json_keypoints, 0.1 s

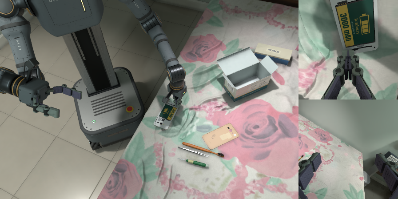R 634 -59 560, 63 76 -13, 71 -50 50, 106. L 409 337 29, 0 0 -100, -83 -56 0, 0. Camera 1153 73 1204, -57 10 -82, 32 94 -11
{"right": {"points": [558.0, -150.5, 575.2, 589.6, -27.3, 528.7, 678.5, -90.8, 591.3]}, "left": {"points": [409.3, 337.3, 149.3, 400.7, 331.7, 29.3, 417.4, 342.8, 29.3]}}

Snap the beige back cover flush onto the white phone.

{"right": {"points": [558.0, -150.8, 575.2, 589.6, -27.5, 528.6, 678.6, -91.0, 591.2]}, "left": {"points": [409.8, 336.8, 149.2, 406.5, 326.4, 29.2, 412.6, 346.7, 29.1]}}
